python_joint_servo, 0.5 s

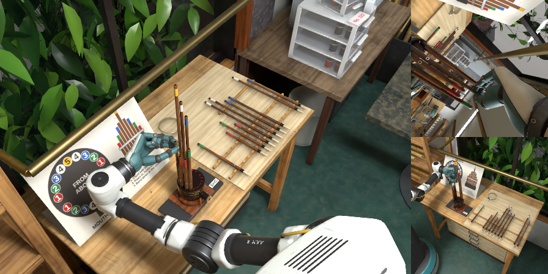R joints 44 -1 48 -92 -103 -4, 489 -374 291, -76 -65 4, 65 -76 -3, 4, tips 16 36 124, 24 55 126, 7 55 126, -10 43 56, -22 42 51. Torso joints 360. Base. Camera 71 174 1136, 32 -56 -76, -87 -50 0
arm.servo_j([0.774, -0.026, 0.840, -1.605, -1.799, -0.066])
arm.gripper.move(0.004)
arm.move_thumb(0.016, 0.036, 0.124)
arm.move_index(0.024, 0.055, 0.126)
arm.move_middle(0.007, 0.055, 0.126)
arm.move_ring(-0.010, 0.043, 0.056)
arm.move_little(-0.022, 0.042, 0.051)
torso.move(0.360)
base.move(0.000, 0.000, 0.000)

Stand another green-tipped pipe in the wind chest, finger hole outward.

arm.servo_j([0.772, -0.025, 0.834, -1.601, -1.799, -0.056])
arm.gripper.move(0.000)
arm.move_thumb(0.017, 0.047, 0.121)
arm.move_index(0.023, 0.049, 0.123)
arm.move_middle(0.006, 0.048, 0.122)
arm.move_ring(-0.011, 0.043, 0.056)
arm.move_little(-0.021, 0.042, 0.051)
